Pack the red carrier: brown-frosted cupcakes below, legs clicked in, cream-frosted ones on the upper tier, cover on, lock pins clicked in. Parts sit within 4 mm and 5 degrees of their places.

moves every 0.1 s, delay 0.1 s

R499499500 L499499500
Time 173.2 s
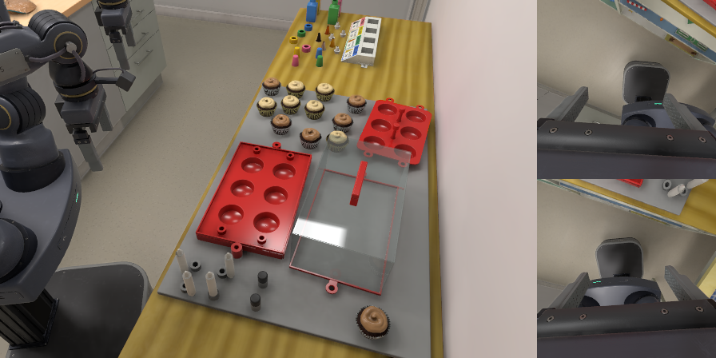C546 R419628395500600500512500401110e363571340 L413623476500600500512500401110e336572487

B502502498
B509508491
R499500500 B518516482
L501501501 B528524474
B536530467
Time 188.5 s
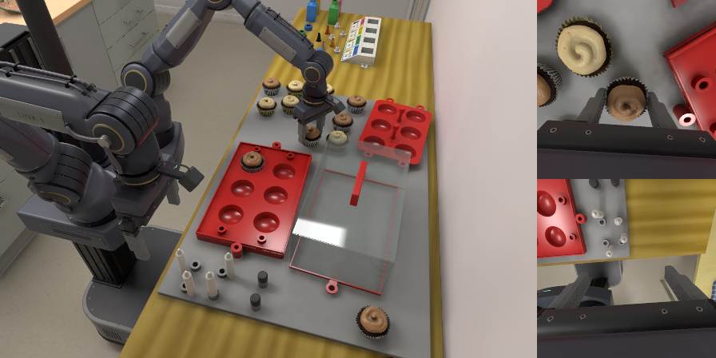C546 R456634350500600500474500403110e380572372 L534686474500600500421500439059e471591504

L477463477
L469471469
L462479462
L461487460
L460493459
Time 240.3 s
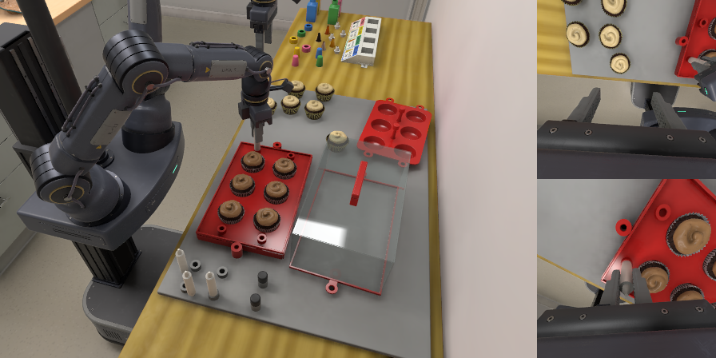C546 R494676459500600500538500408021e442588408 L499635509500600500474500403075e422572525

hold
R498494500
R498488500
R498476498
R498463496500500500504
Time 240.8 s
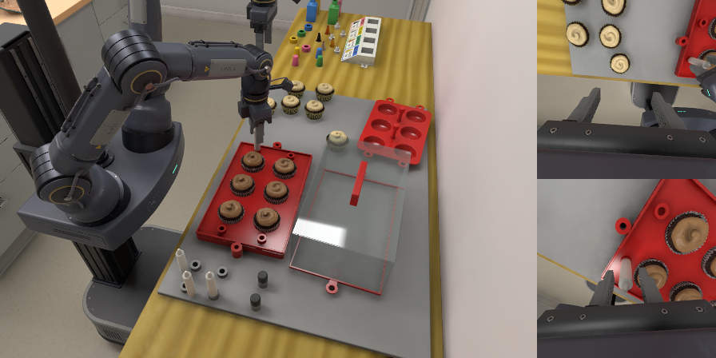C546 R494674459500600500538500408036e441588407 L499635509500600500474500403075e422572525

R497454488500501500500
R495456478500502500500
R493466464500504500500
R490483454500505500500
R489496447500506501500
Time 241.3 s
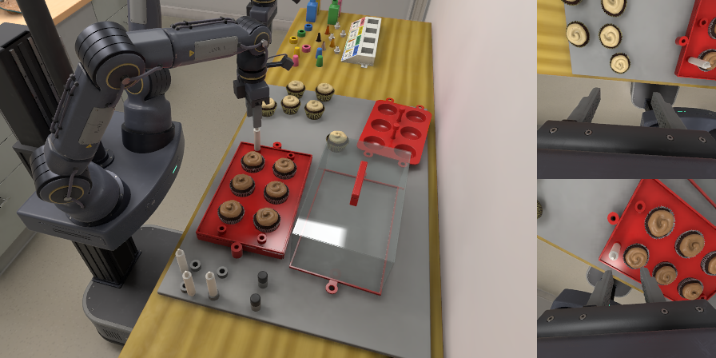C546 R492654451500600501536500407040e433581400 L499635509500600500474500403075e422572525

R489504445500506501500
R489507444499506500500
R489508445499506500500
R489507446500506500500
R489507445500506500500
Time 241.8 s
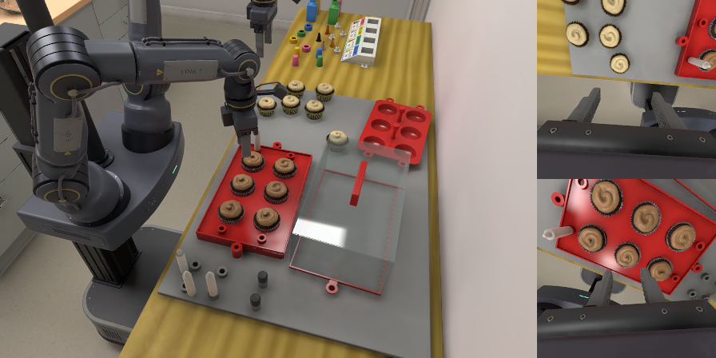C546 R487656422500600500525500403040e421576385 L499635509500600500474500403075e422572525

R488507444500506500500
R488508445499506500500
R489508444499506500500
R489508445500506500500
R489507445500506500500
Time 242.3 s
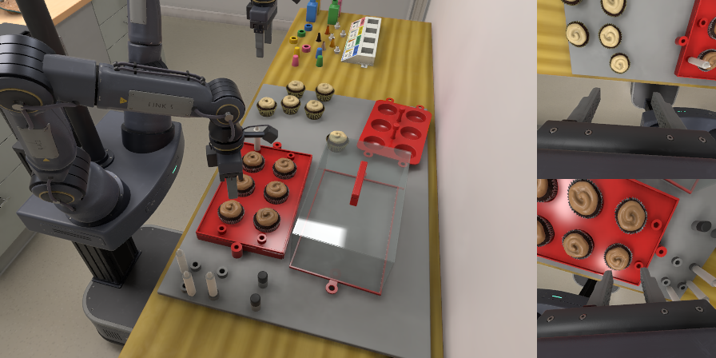C546 R482660393500600500514500401040e410575375 L499635509500600500474500403075e422572525

R489507446499506500500
R489507445499506500500
R489508446500505500500
R489507449500505500500
R491506456499504500500
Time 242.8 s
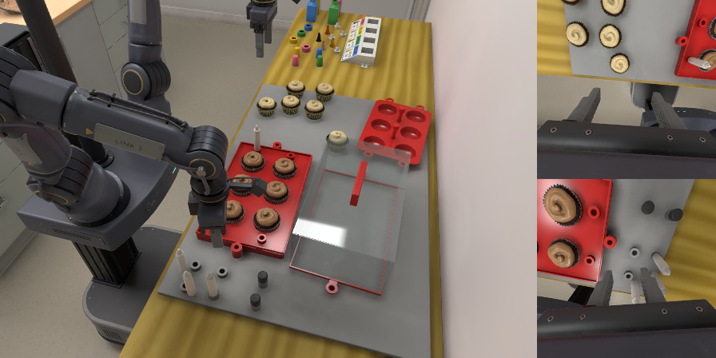C546 R476664364500600501504501400040e404575369 L499635509500600500474500403075e422572525

R493504467
R495503479500501500500
R497501489500501500500
hold
hold
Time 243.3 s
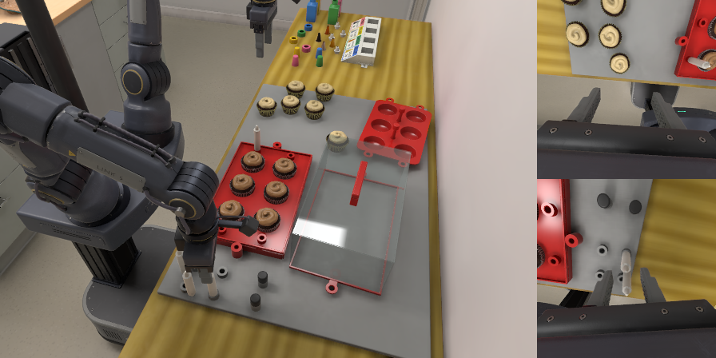C546 R473667348500600501500501400040e404577366 L499635509500600500474500403075e422572525

hold
hold
hold
R499500501
R500500502
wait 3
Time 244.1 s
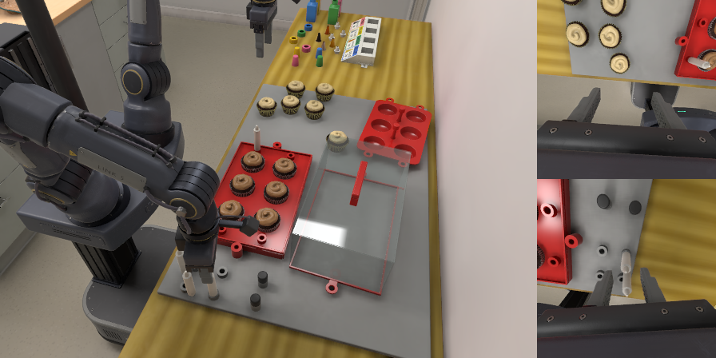C546 R474667349500600500499500400040e404577366 L499635509500600500474500403075e422572525

R498504500
R497510500
R497518501
R498523501
R498524500
